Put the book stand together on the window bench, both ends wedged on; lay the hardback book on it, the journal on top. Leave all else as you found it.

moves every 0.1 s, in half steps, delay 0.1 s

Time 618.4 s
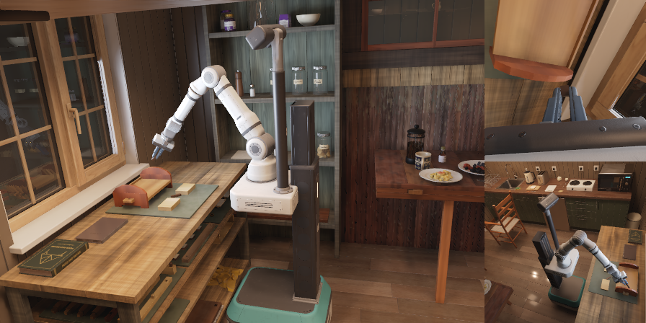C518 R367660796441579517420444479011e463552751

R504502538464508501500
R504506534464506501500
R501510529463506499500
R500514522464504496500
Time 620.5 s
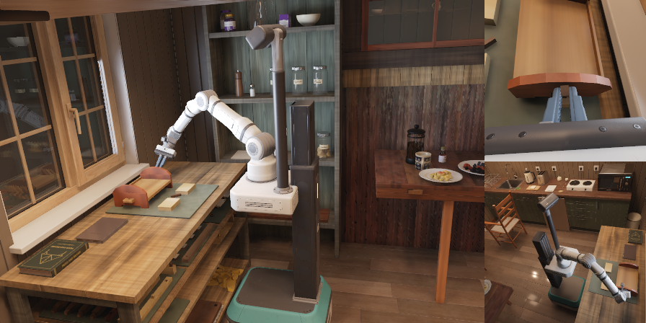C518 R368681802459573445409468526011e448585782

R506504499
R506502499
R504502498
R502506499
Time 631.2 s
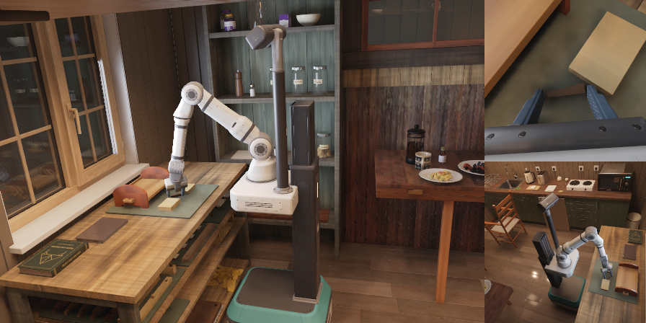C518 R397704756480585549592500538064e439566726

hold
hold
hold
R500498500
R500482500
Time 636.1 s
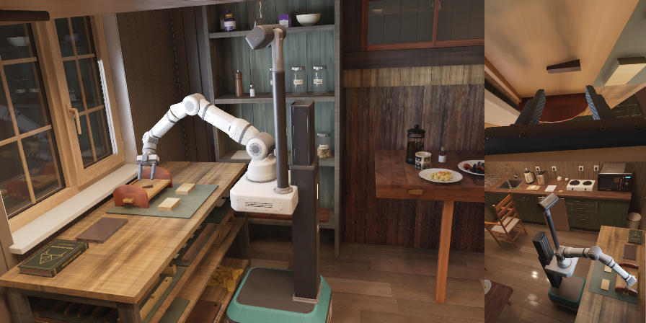C518 R359680763485575436597499477058e436584764

R495478496482528516496
R496476497482528514500
R496478497486530512497
R496478497488532511500
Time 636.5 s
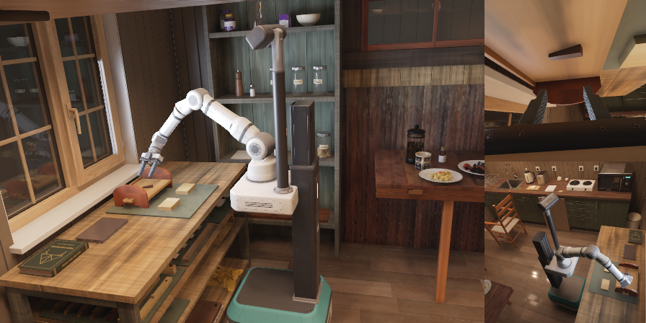C518 R358675762463564432590505456051e441578765

R497476499488532511497
R498476501488532511500
R498478501489534510496
R502482499493534508500
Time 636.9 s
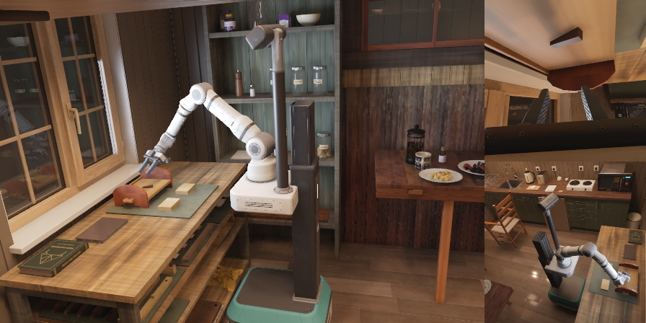C518 R357671762445555438578507437044e445573765

R506486499494534505497
R511492499494534501500
R512498498495536498497
R512504498496536497500
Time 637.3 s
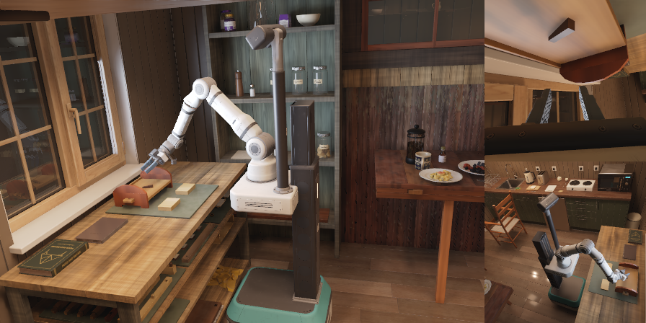C518 R359668762429551452559505419038e450566761

R513508500498536496500
R511516503499536494500
R509522504501534493500
R507526505500534491500
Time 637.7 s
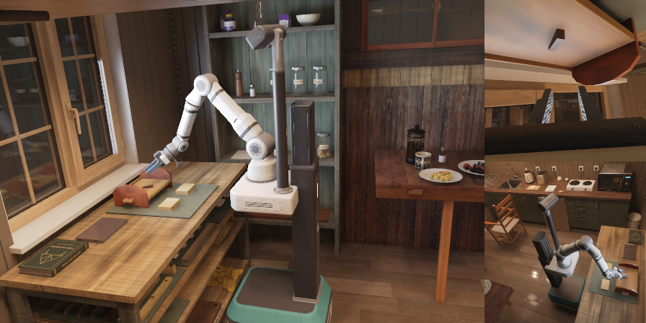C518 R361672763420553474532502405038e452561755

R505528506501534488497
R507530505501534488500
R508530503502532486497
R506526503500528487500
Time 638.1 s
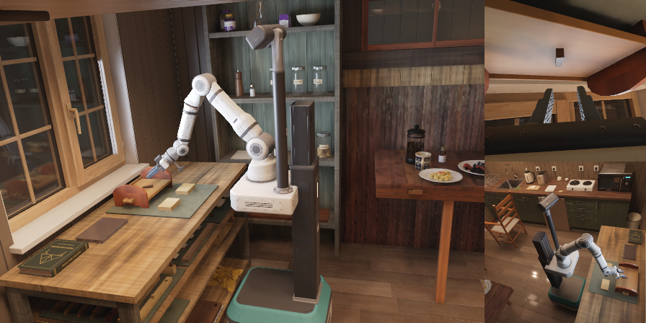C518 R363677763420559491511500401035e451560751

R506518503500522491500
R505510502500512496500
hold
hold
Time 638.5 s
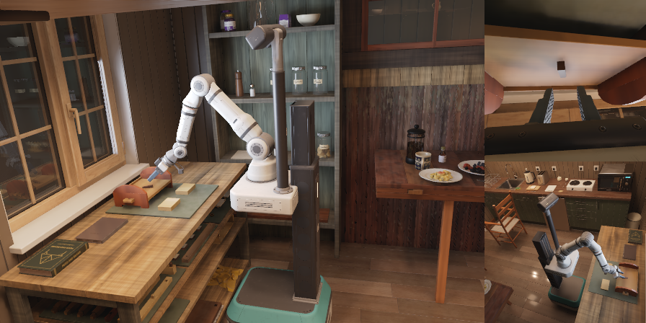C518 R364681764423564501498500400035e449560747

hold
hold
R498498501
hold
hold
R500500500
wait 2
R501518502500500500495
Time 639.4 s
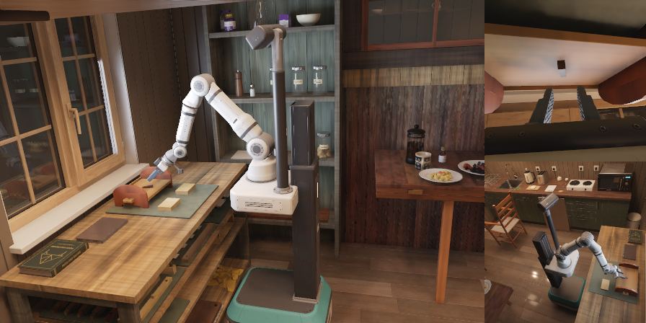C518 R363680764423564501498500400035e449560747

R502536504500500500493
R500540504
R501532502
R500524500
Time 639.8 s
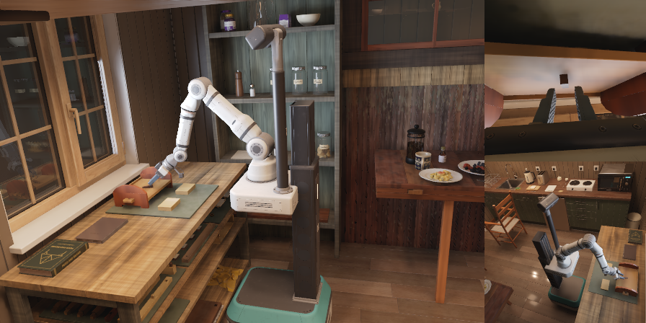C518 R363687765423564501498500400028e446564749

R500518500500502500500
R500510500
hold
hold
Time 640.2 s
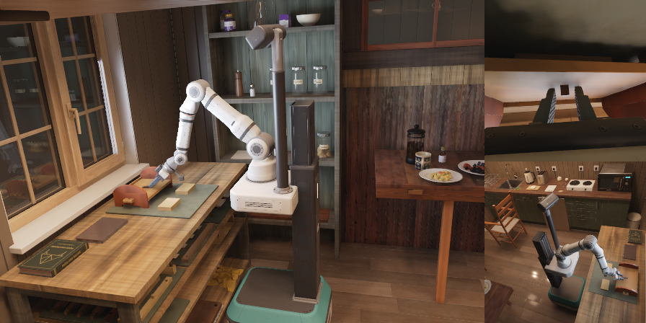C518 R363691765423564502497500400028e443567750

R500500500500500500472
hold
hold
hold
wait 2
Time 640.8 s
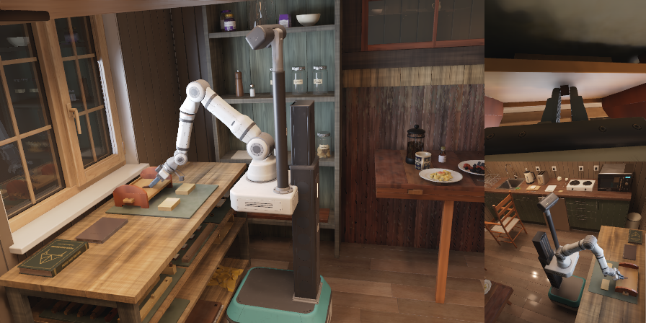C518 R363691765423564502497500400012e443567750

R500496500
R500480500
R500466500
R503472501
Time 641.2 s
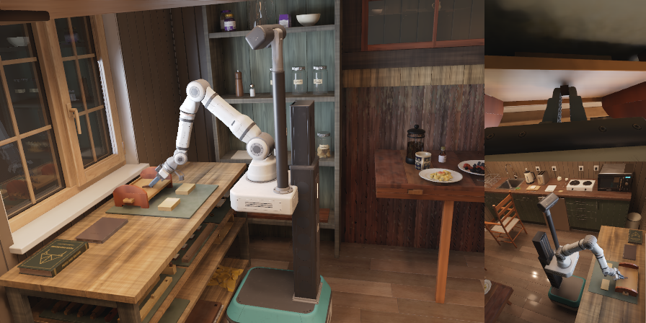C518 R363688765423564502497500400011e445565749

hold
R500500500
hold
hold
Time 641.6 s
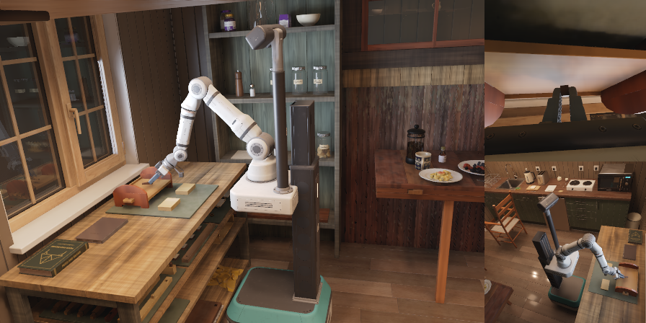C518 R364686765423564502497500400011e446564749

hold
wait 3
R499480494510494493500
R498460488519488488500
R498444483524484485500
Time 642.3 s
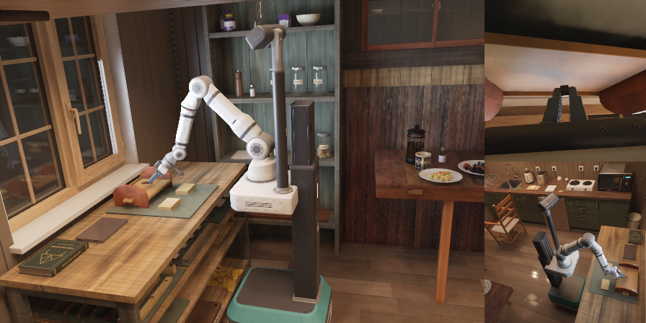C518 R363683764425566503500505400011e447562748

R495440482526482484500
R492438481527482483500
R493442479528482485500
R491450475527480483500
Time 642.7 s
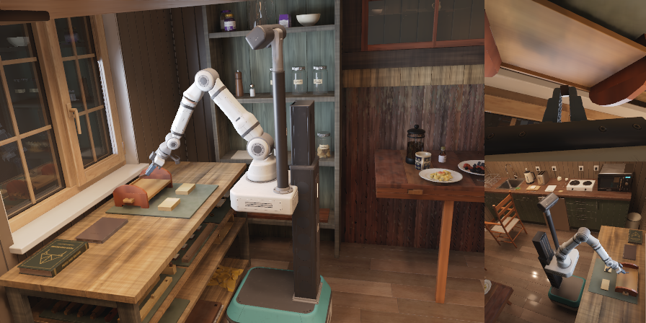C518 R362670760433574508515523404011e456554740

R488458473526480482500
R486466469526482482500
R483476464525482483500
R479486459524480481500
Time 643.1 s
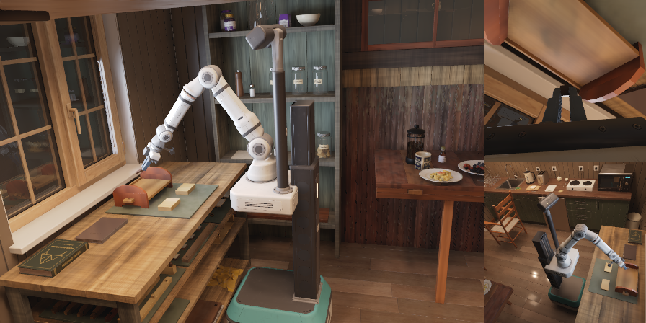C518 R360661753441580514532539414011e460550734

R476494454523480479500
R474498450524480481500
R474500450526482480500
R474500450526482480500
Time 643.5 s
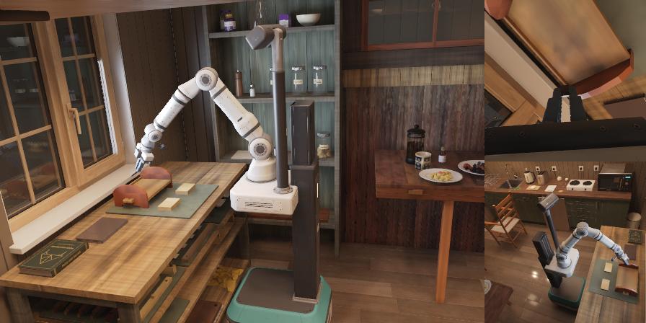C518 R355660743451584521550547428011e457551727

R474502450526482480500
R474500450526482480500
R471500450526484480500
R471502450526486482500
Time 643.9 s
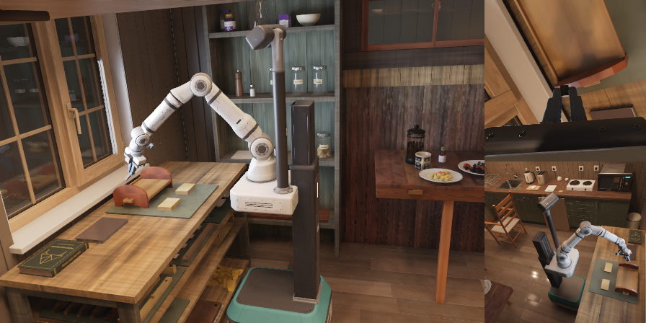C518 R349660732461586532566551445011e450556720

R473506453526486482500
R480514466527488479500
R486526478525492475500
R492540493525496474500
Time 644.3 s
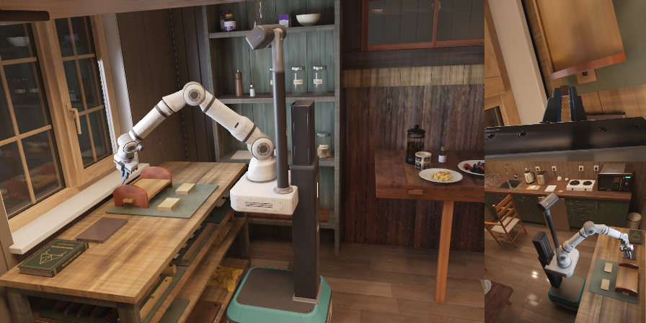C518 R344663723471584546578549462011e442565711

R498548505525498474500
R505550513526500473500
R507548517525502474500
R507542517520502478500
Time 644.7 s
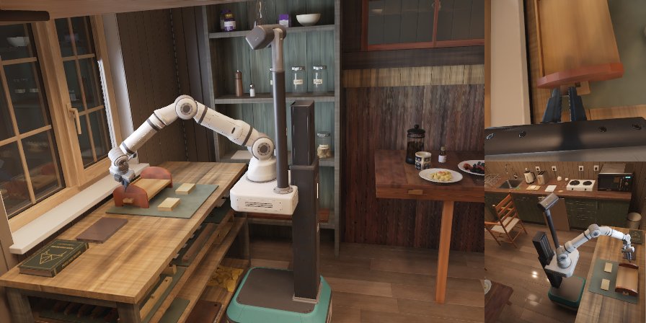C518 R344674725489577563589536471011e429582705

R507532514516502483500
R506516508509502491500
hold
hold
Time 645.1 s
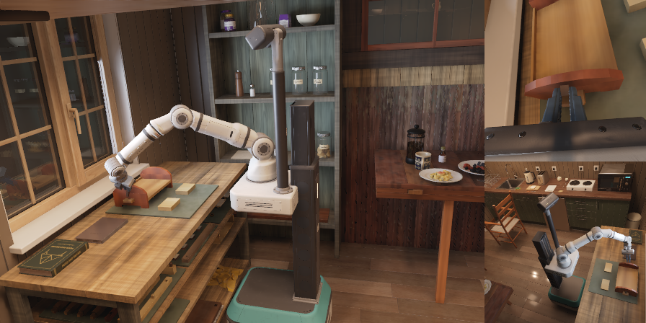C518 R345679727496573569591531472011e426588704

hold
hold
R502510504
R505518506
R505520506500498500500
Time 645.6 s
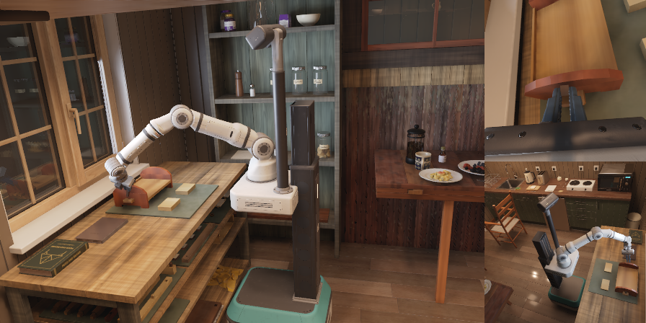C518 R345680727496573568591531472011e426589704

R504514503
R504508500
R506504499
R506504499
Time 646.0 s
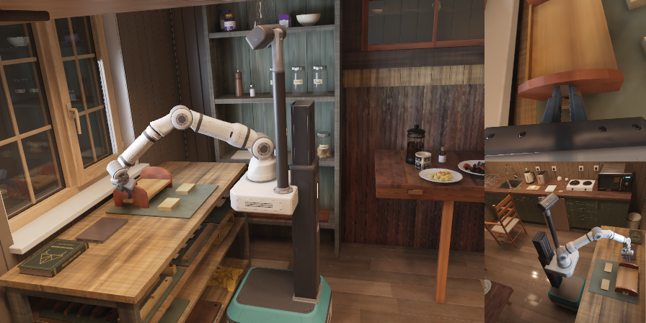C518 R346683728495573568591531473011e426589704

R504504500499500498500
R500506500497500495500
R498506501496500488500
R496508502495500482500
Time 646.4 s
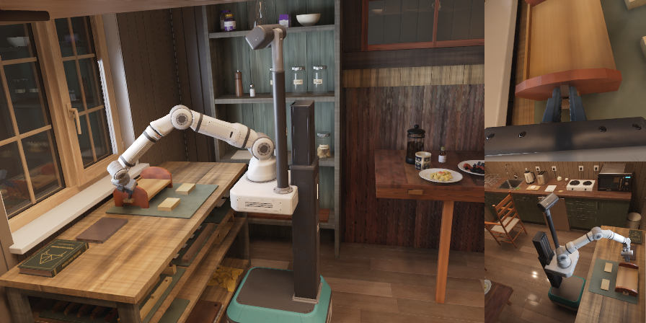C518 R347684728496573568592530473011e426589704

R493510504492500477500
R491512505491500475500
R491512505491500475500
R491508505493500479500
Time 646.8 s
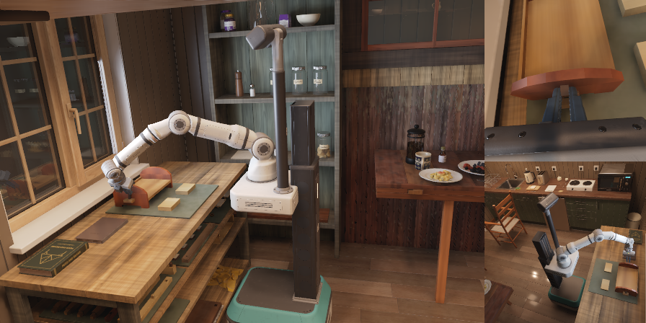C518 R345685728510576564595512472011e421599706

R493502504495500482500
R496500502497500490500
hold
R501500502
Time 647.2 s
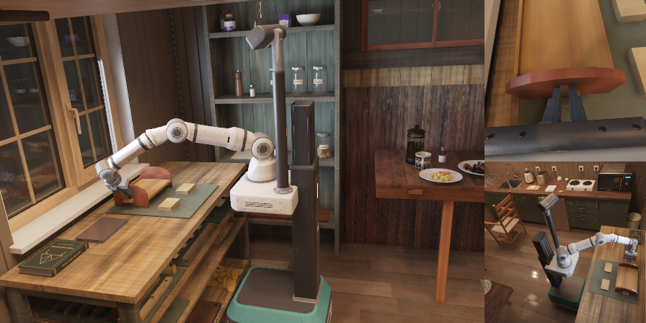C518 R344686729518577561596500472011e419605707

hold
R501502502
R501512502
R499522503
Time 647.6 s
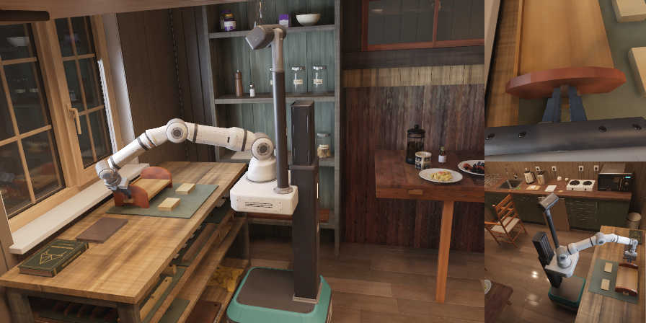C518 R344687729518577561596501472011e419605707

R499522503
R501516502502500499510
R501508502
hold
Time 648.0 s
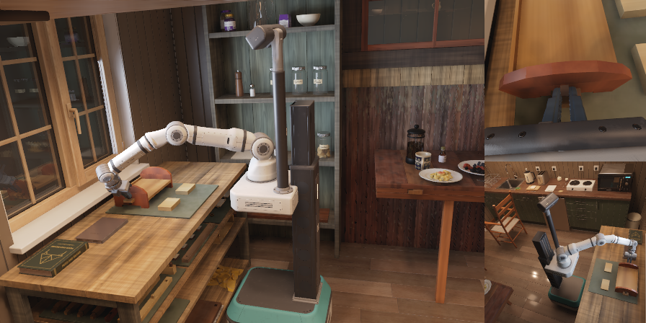C518 R344690729518576562596500472015e418608707

hold
R500496500498500501500
R499480498488500504500
R499466494479500507493
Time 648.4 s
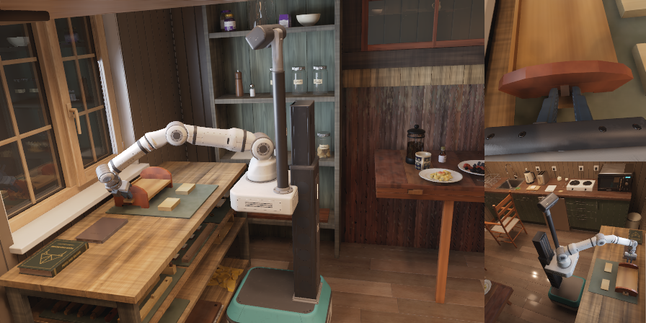C518 R344689729517579559596500472021e418606708

R500468496471500509500
R500486496466500509487
R499498498464500510500
R500502500465500511494
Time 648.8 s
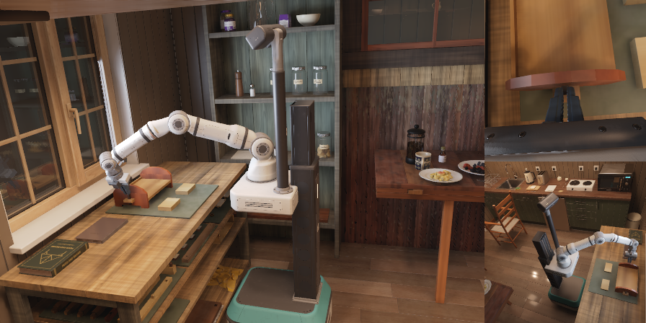C518 R344685728512590542596500472006e421596712

R500502500472500510500
R501506502481500508500
R501512502
R503516501
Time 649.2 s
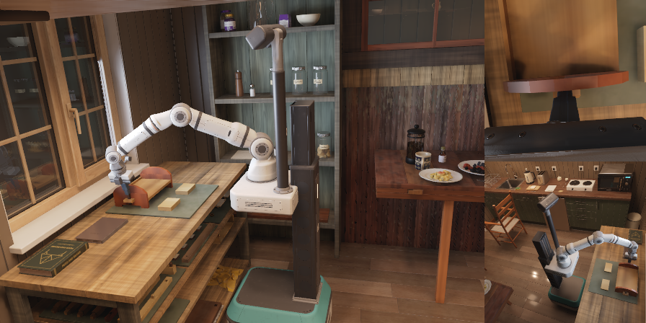C518 R344686728506596526596501472000e424589718

R502514499
R502518499
R500522500
R500524500
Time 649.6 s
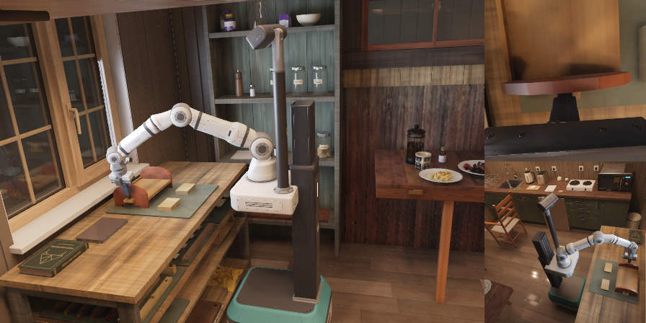C518 R344687728506596526596502472000e423589718

R500528500499500498500
R502532499
R502536499
R502538499499500498500
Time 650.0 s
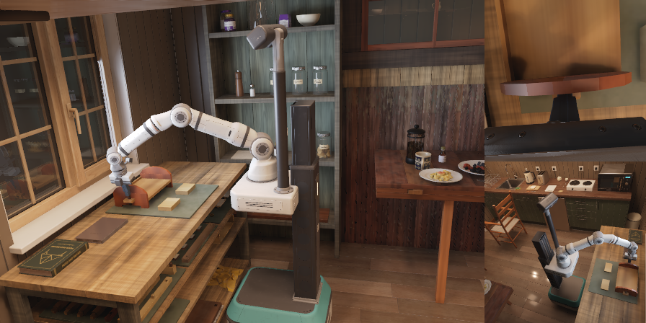C518 R344688728505597525596502472000e423590718

hold
hold
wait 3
R501512502
R499488498501500497510
